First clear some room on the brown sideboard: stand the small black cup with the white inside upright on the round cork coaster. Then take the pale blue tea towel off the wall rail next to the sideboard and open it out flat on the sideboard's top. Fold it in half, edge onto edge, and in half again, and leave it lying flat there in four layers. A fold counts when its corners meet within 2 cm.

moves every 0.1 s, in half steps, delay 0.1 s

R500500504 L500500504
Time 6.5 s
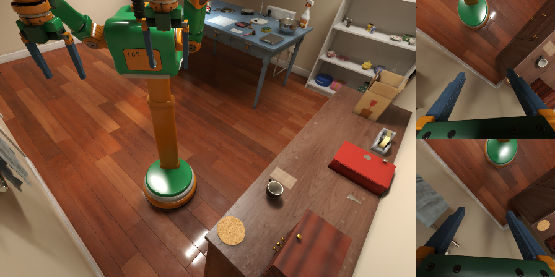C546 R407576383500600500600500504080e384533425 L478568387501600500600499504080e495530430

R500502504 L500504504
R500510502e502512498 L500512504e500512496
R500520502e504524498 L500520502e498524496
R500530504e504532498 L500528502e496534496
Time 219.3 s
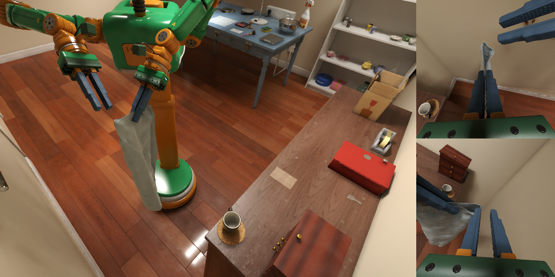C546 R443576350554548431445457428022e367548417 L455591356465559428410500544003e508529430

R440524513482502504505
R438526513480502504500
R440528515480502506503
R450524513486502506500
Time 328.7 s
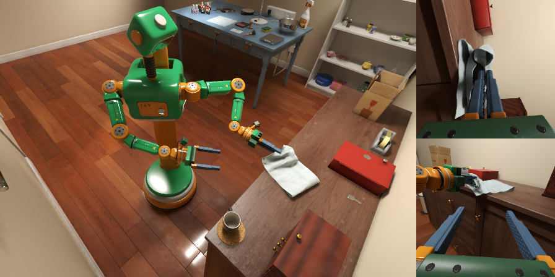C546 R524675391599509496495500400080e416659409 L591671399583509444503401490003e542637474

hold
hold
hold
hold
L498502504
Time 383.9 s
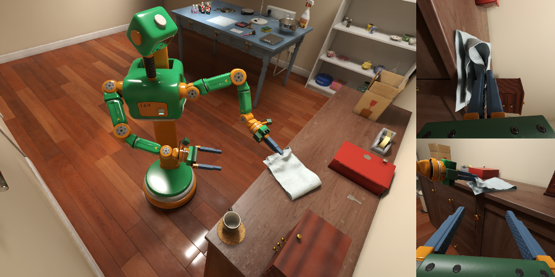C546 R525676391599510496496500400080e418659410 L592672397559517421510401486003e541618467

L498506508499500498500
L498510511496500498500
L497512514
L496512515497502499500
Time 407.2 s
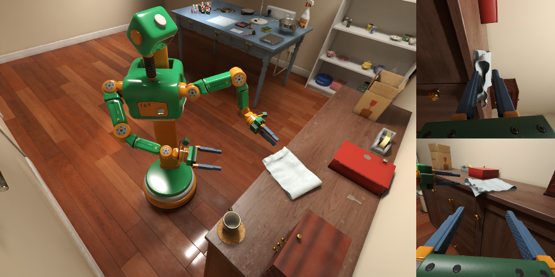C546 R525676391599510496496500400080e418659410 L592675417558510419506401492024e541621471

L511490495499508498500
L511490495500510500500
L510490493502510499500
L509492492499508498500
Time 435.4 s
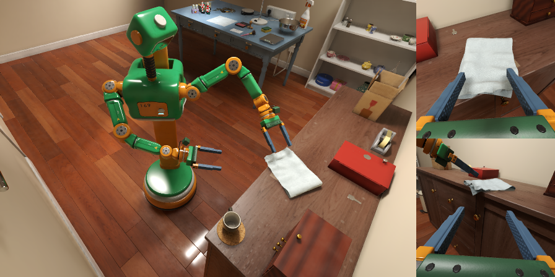C546 R525676391599510495495500400080e418659410 L593668399537550422410500457080e535608471

L525504450503510501500
L520508461503506501500
L513518472
L509524482499502498500
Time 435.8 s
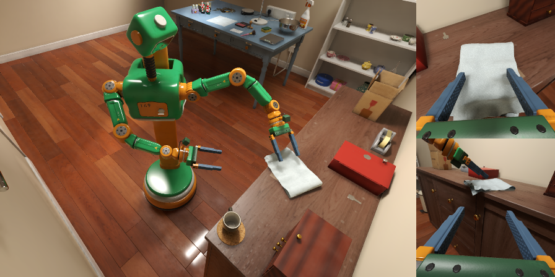C546 R525676391599510496495500400080e418659410 L598671389531554422407500463080e539613457

L507526486
L504526488
L502522492
L501514494
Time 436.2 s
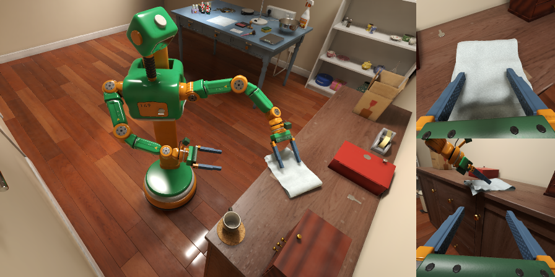C546 R525676391599510496496500400080e418659410 L600677385531553421407500464080e541620454

L499506498
hold
hold
hold
L497502502
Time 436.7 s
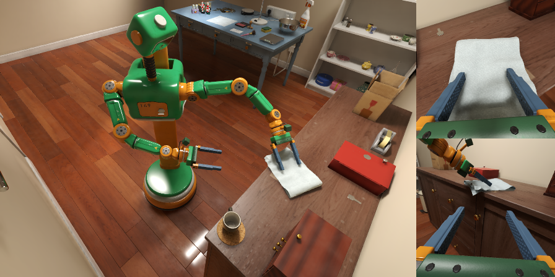C546 R525676391599510496496500400080e418659410 L601679385531553421407500464080e542622453

L497506502
L495510503
L495510503
L495510503
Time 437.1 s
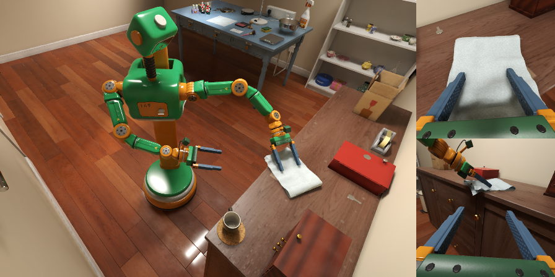C546 R525676391599510496496500400080e418659410 L601681385531553421407500463080e542623453

L495510503
L497498502
hold
hold
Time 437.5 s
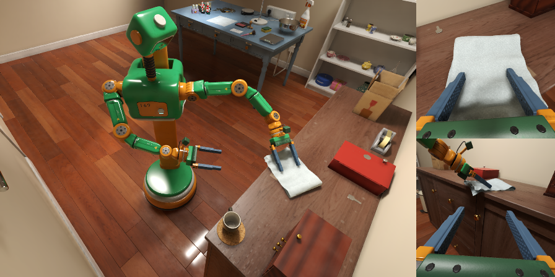C546 R525676391599510496496500400080e418659410 L601681385531553421407500463080e543624453

hold
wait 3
L497500502500498500500
L499500498500496500500
L500500493500492500500
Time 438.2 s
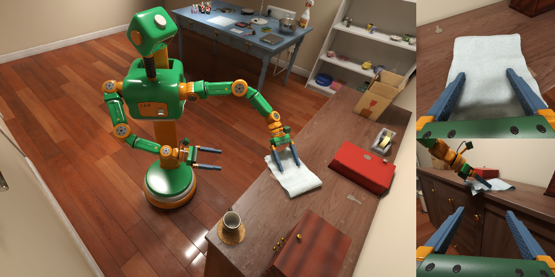C546 R525676391599510496496500400080e418659410 L601681385531553421407500463080e543624453

L502500489500490500500
L506500487500488500500
L506500484500486500500
L506502484500484500500
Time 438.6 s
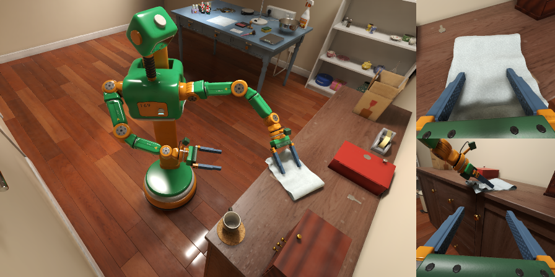C546 R525676391599510496496500400080e418659410 L602681382537553424410499456080e542624452

L506500484501484497500
L506500484501486497500
L506502484500486500500
L506502484500486500500
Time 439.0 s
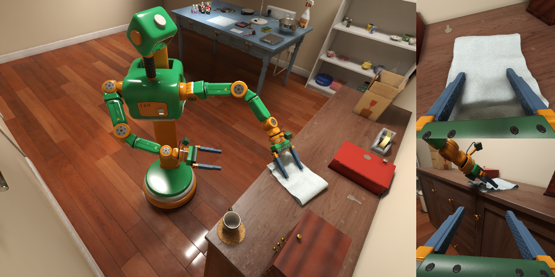C546 R525676391599510496496500400080e418659410 L604681378546553429416500446080e542625449

L506502484500486500500
L506502487500486500500
L506500487500488500500
L503502491500492500500
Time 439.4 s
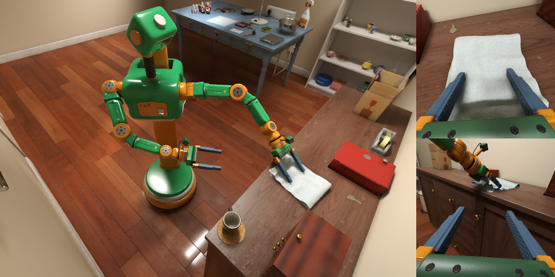C546 R525676391599510496496500400080e418659410 L606681374553553434422500437080e541626445

L501502494502494499500
hold
hold
hold
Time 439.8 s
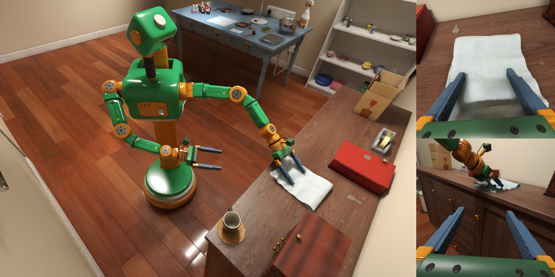C546 R525676391599510496496500400080e418659410 L607681372556553437425500434080e540626442

L498494504500500500500
L496490505
L493480504
L491468508
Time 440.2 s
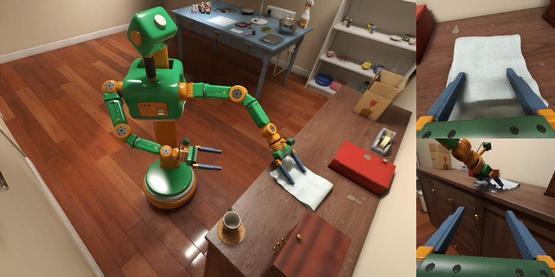C546 R525676391599510496496500400080e418659410 L607680372556553437425500434080e540625443

L488462511
L486464514
L477468523499500498500
L463472532
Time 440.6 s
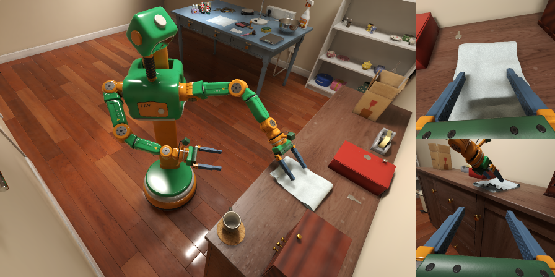C546 R525676391599510496496500400080e417659410 L605673374556553436425500434080e539618445

L448476537499500498500e504490572
L440476540498500497500e498488569
L437482539496500498500e493490562
L438490536496500498500e491492552
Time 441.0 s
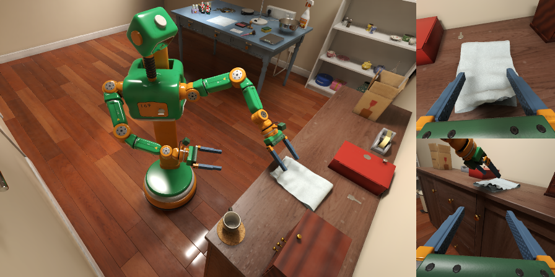C546 R525676391599510496496500400080e418659410 L595667381557551436425500434080e540615461

L442500531498500497500
L444508525498500497500
L457508519
L473506510499500498500
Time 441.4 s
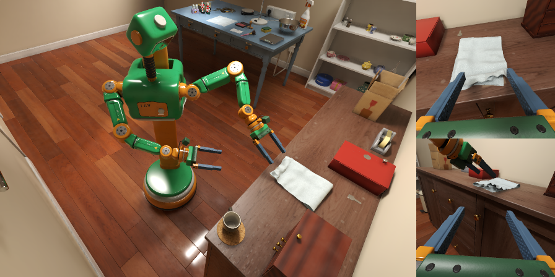C546 R525676391599510496496500400080e418659410 L582667388558548434425500434080e538615472

L486504504
hold
hold
hold
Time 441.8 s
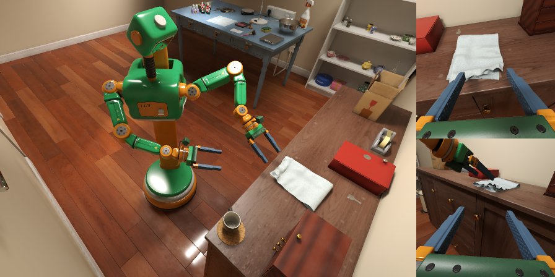C546 R525676391599510496496500400080e418659410 L579668389559547434425500434080e538615473

hold
hold
hold
L499498503
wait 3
L499500503495498503500
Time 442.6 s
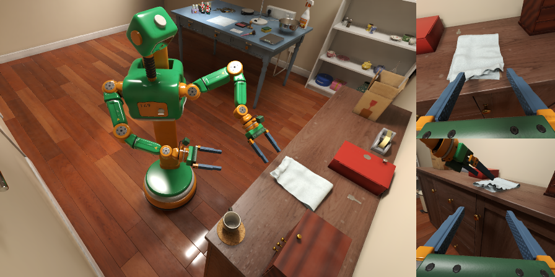C546 R525676391599510496496500400080e418659410 L579668389559547434425500434080e538615473

L501500504491496508492
L502500506484492513500e504520517
L504500509479488516487
L505500511476488518500e503532522
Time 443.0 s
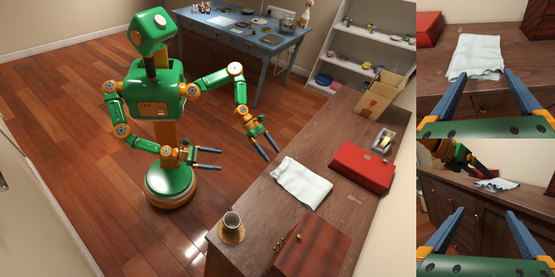C546 R525676391599510496496500400080e418659410 L580668390558545432429488431066e538617476

L505500511476486521494e502536525
L504500509476486521500e502536521
L504500509474486519493e499530517
L505500511474486519500e498532518
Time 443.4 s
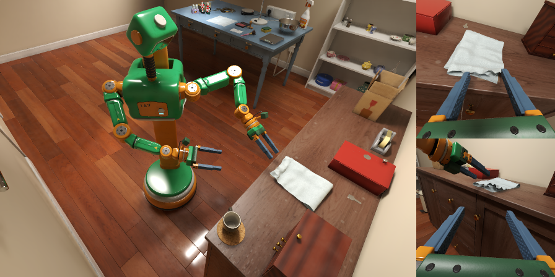C546 R525676391599510496496500400080e418659410 L581668392558541430440464429053e539625481

L504500514476486521494e496536519
L506500513476486521500e497542517
L505500511476486521494e496540515
Re503500501 L505500511476486521500e493538512
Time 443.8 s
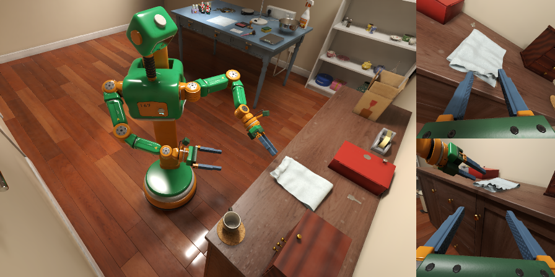C546 R525676391599510496496500400080e418659410 L583668394559537429455442432041e538633485

L507502510476486521496e491540516
L509506511476488521500e491540511
L511508512476490521497
L512510511476490521500
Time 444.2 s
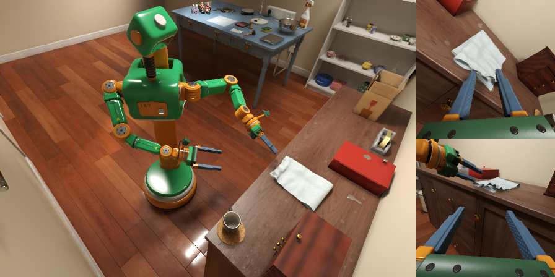C546 R525676391599510496496500400080e418659410 L585669396560533428472424442034e536642488

L512512511474490522497e489538505
L512514511474490522500e486544504
L515514512476490521497e486544500
L515512512476490521500e486540497
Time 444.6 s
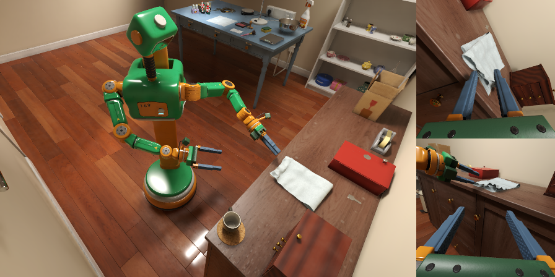C546 R525676391599510496496500400080e418659410 L589672398561529426490410457028e533650490

L513512513475490524497e486536497
L513512513477492523500
L514510510479492519500
L510508508483492514500
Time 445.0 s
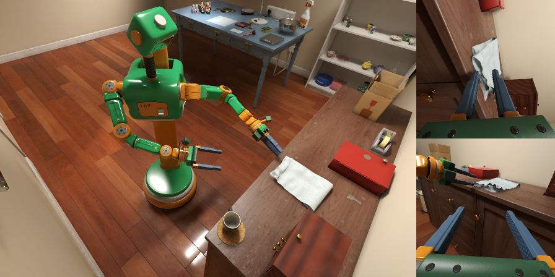C546 R525676391599510496496500400080e418659410 L593675400561525425509404474025e530658490

L504504507489496509500
L501500504495498503500
hold
hold
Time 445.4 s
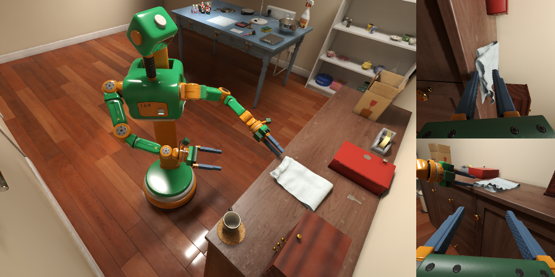C546 R525676391599510496496500400080e418659410 L594676401562524425515403482025e528661489

L500498500
L502498496
L507500493
L509500492501498502500
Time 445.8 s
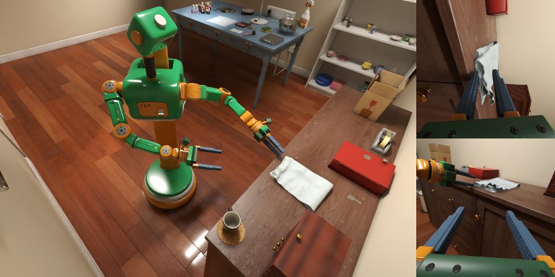C546 R525676391599510496496500400080e418659410 L595676400562524425515403482025e529661489

L508498490
L508498490
L509498492
L506498491
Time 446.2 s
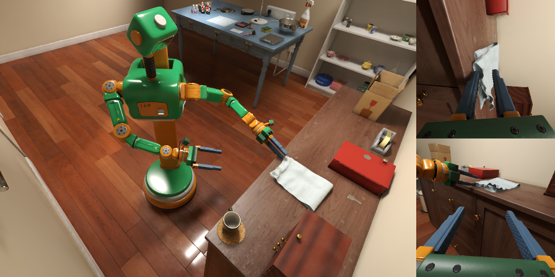C546 R525676391599510496496500400080e418659410 L597676398562525426516403481025e531660486

L504500492
L506500494e503510486
L506498494e503510486
L503498493e505502489
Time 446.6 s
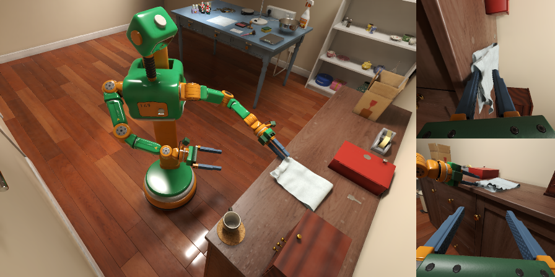C546 R525676391599510496496500400080e418659410 L599676396562524426516403481025e532661483

L504500495e507496488
L504500495e507496488
L502500496
L501500497
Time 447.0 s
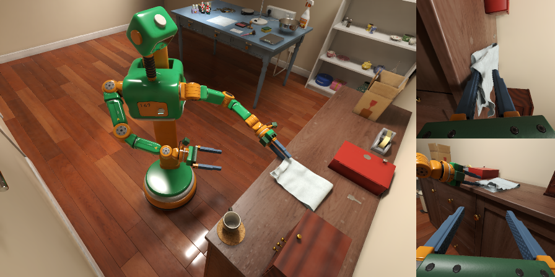C546 R525676391599510496496500400080e418659410 L600676394562524426516403481025e533661481

hold
hold
L500498500500498500500
hold
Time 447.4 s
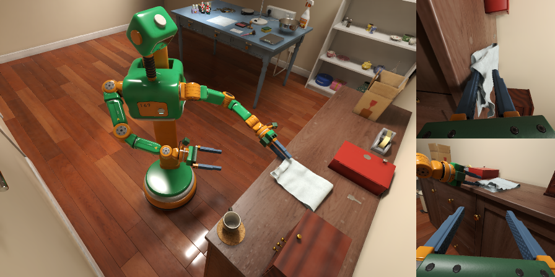C546 R525676391599510496496500400080e418659410 L601676394563524426516403481025e533661480

L499498498
L499498498500500500492
hold
L498500501499500498494
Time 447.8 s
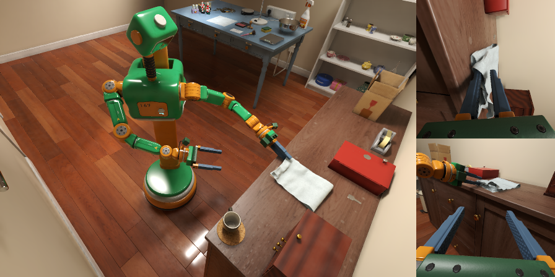C546 R525676391599510496496500400080e418659410 L601676393563525426516403481017e533662480

L498502501
L497504502500500500496
hold
L497502502500500500495
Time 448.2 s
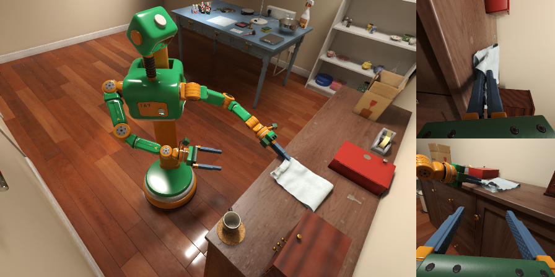C546 R525676391599510496496500400080e418659410 L601677393563524426516403482004e533662479

L497502502
L497502502
hold
hold
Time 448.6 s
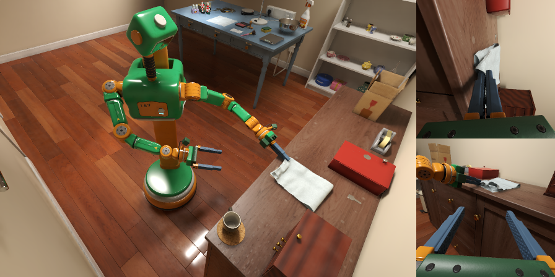C546 R525676391599510496496500400080e418659410 L601678393563524426516403482002e533663479

hold
L499498503497500502500
L499498503494500506500
L499496503491500511500
L502494503487500516500
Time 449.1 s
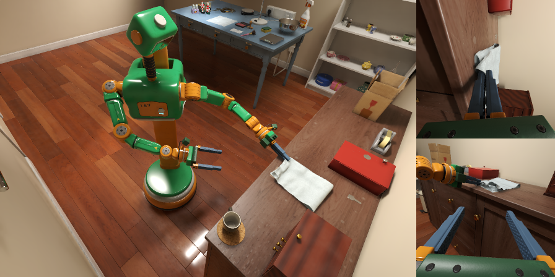C546 R525676391599510496496500400080e418659410 L601678393562524426519403484002e533662480

L502494503487500516500
L501496504486498514500
L501496504485498517500
L502496503485500517500
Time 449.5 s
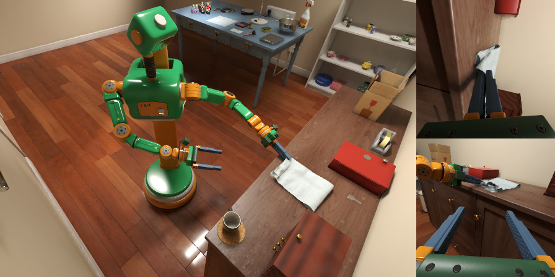C546 R525676391599510496496500400080e418659410 L602677394560524423531405495002e534660480

L502496503487500516500
L502496503485500517500
L502496503484500515500
L502498506486498514500
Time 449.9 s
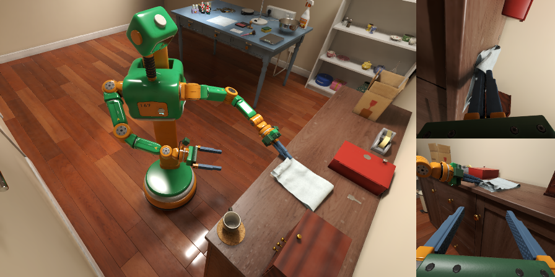C546 R525676391599510496496500400080e418659410 L603677394556523420544410505002e536654481

L502498506487498516500
L502496503485500517500
L502496503487500516500
L501498504487500516500
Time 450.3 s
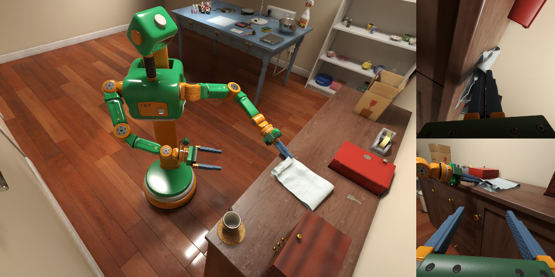C546 R525676391599510496496500400080e418659410 L604677395553521418555418515002e539647480

L501498504484498515500
L502496503484498515500
L502496503487500516500
L501498504488500515500
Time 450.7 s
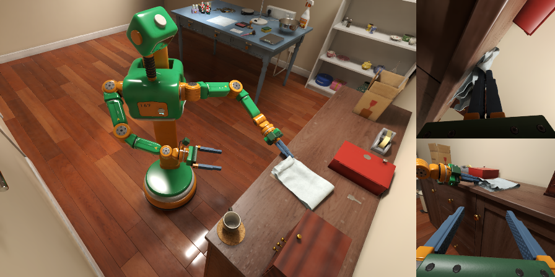C546 R525676391599510496496500400080e418659410 L605676395551518416565428524002e540643478

L501498504489500512500e508488483
L499498503491500508500
hold
hold
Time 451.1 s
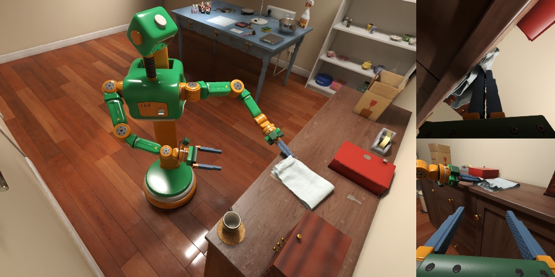C546 R525676391599510496496500400080e418659410 L605677396549517415571435528002e542640476

hold
hold
L498498501498498504500
L499498503496496508500
L499498503492494510500e503494493
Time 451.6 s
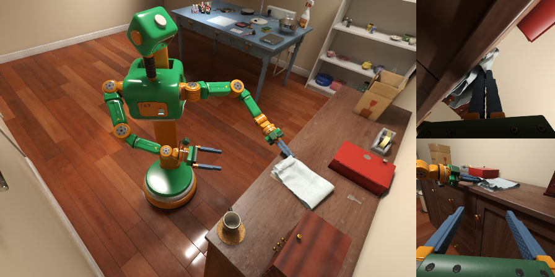C546 R525676391599510496496500400080e418659410 L605676396550517415572437530002e542640475

L499498503492492513500
L498498501491492516500
L499498503488492515500
L499498503488492515500
